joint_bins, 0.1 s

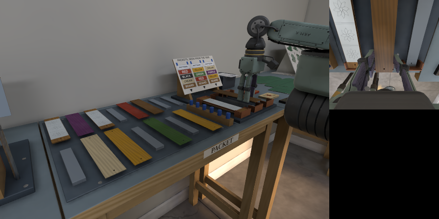R joints 102 101 -69 123 -69 101 -156, 517 -234 49, 0 0 -100, 1 -100 0, 45. Torso joints 586. Base. Camera 151 440 260, 75 -55 -36, -59 -80 -1

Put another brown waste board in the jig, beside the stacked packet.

128 126 125 130 125 126 128 84 128 128 128 128
